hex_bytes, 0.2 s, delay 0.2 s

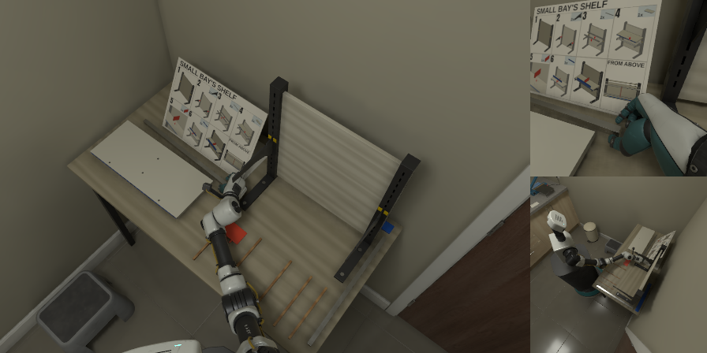R -128 1391 813, -41 77 49, 60 -17 78, 13, tips 15 27 124, 15 66 125, 6 43 75, -10 40 66, -21 39 60. Base. Camera 1410, 1 86 52, 100 -2 0

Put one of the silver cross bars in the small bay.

800800800800800800E7B7FD83B7FA8037BD800800800800800800800800800800800800800
